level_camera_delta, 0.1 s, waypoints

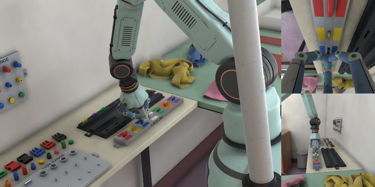R -54 816 1387, 20 94 27, -41 -17 89, 0, tips 0 -6 132, 4 3 132, -6 3 132. Base. Camera 855, -3 46 89, 100 7 0

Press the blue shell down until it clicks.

R501497501494500504520t500518485i477485475m524487474 B500500500
